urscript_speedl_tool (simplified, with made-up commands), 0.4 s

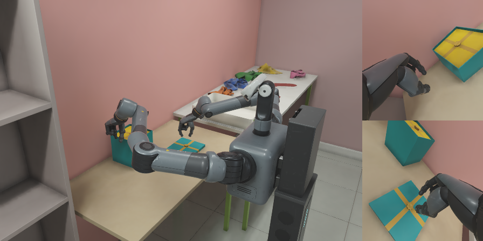R 34 852 1669, 1 100 0, -97 1 23, 16, tips 17 24 123, 26 69 125, 6 43 75, -13 40 66. L -304 721 1367, 0 100 0, 76 0 -65, 16, tips 17 -24 124, 26 -69 125, 6 -43 75, -13 -40 66. Base. Camera 1698, 0 42 91, 100 -1 0

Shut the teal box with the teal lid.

right: speedl(in_tool([0.003, -0.003, 0.098, 0.01, 0.00, -0.17]), a=5)
right: rq_move(213)
right: set_thumb([0.000, 0.000, 0.000])
right: set_index([0.000, 0.000, 0.000])
right: set_middle([0.000, 0.000, 0.000])
right: set_ring([0.000, 0.000, 0.000])
left: speedl(in_tool([-0.205, 0.108, -0.016, 0.02, 0.01, -0.54]), a=5)
left: rq_move(212)
left: set_thumb([0.000, 0.000, 0.000])
left: set_index([0.000, 0.000, 0.000])
left: set_middle([0.000, 0.000, 0.000])
left: set_ring([0.000, 0.000, 0.000])
set_base([0.000, 0.000, 0.000])
